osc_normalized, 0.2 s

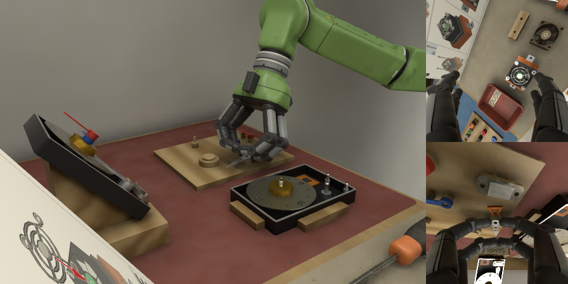R 424 -532 24, 50 -4 -87, 7 100 0, 10, tips 18 -15 130, 18 11 130, -18 7 127, -18 -7 127. L 611 -56 147, 39 -19 -90, -92 -10 -38, 126, tips 18 74 147, 18 -74 147, -18 -74 147, -18 74 147. Camera 887 -235 273, -74 -57 -37, -60 80 -3

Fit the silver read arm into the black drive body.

[-0.003, 0.003, 0.010, 0.000, 0.000, 0.000, 1.00, 0.000, 0.001, 0.009, 0.000, 0.011, 0.016, 0.000, 0.015, 0.014, 0.000, -0.015, 0.014, 0.000, 0.000, 0.000, 0.000, 0.000, 0.000, -1.00, 0.000, 0.000, 0.000, 0.000, 0.000, 0.000, 0.000, 0.000, 0.000, 0.000, 0.000, 0.000]
